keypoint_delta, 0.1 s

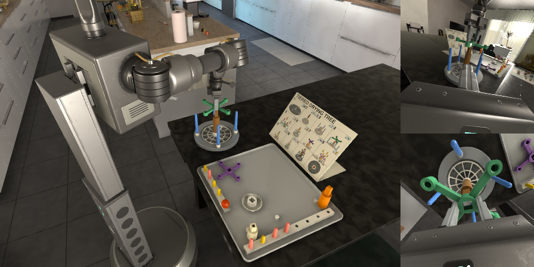R 47 738 1122, -1 100 -1, 4 -1 -100, 39. L -187 766 1268, 88 0 -47, -47 0 -88, 0. Base. Camera 1753, -3 64 77, 100 5 0

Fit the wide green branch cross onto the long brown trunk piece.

R500510500502500490502500510 L500500500498500495502500503 B500500500
